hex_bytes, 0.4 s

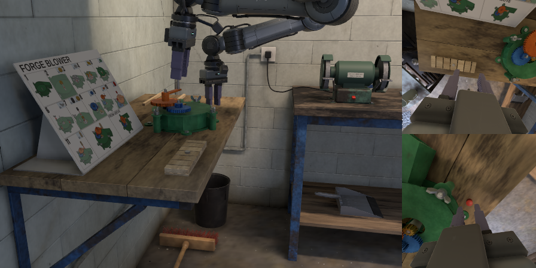R 44 306 1428, 0 100 0, 83 1 55, 26. L -60 147 1061, -12 99 3, 23 0 97, 44. Base. Camera 1217, 0 29 96, 100 0 0

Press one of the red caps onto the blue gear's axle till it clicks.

80180C88A800800800B8680080080080080080087B800800800
